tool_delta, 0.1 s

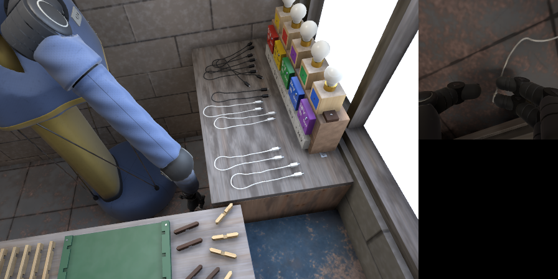R -228 1587 627, 5 100 -2, 36 0 93, 20, tips 0 -22 159, 15 21 160, -15 20 160. Camera 1683, -8 81 58, 100 10 0

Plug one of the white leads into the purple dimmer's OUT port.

R501500515500500500499t500499500i500499500m500500500
